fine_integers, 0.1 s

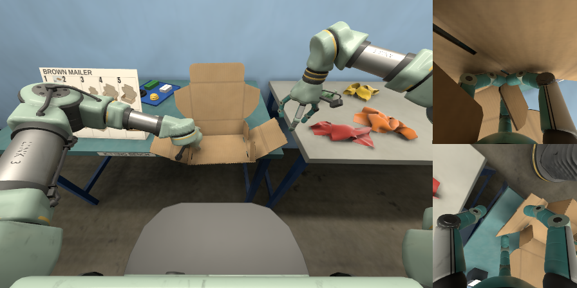R 533 -285 155, -1 1 -100, -11 99 1, 74, tips 0 -45 147, 39 23 147, -39 23 147. L 570 104 14, 62 1 -78, -4 100 -2, 0, tips 0 10 132, 4 -3 131, -5 -2 132. Base. Head 0 47. Camera 102 -1 491, 68 0 -73, 0 -100 0
53302,-28513,15504,1685,-31317,-89,7398,0,-4463,14689,3886,2267,14676,-3917,2287,14681,57046,10372,1359,-569,24694,-42,0,0,1010,13205,429,-256,13131,-541,-246,13184,0,0,0,17,8227

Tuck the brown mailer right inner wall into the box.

55433,-31221,15442,777,-31395,41,7414,0,-4534,14720,3943,2213,14654,-3956,2220,14673,57131,10613,-92,-610,24391,209,1555,0,-860,11744,-1572,851,10849,1810,1039,10710,2,-1,-2,17,8227
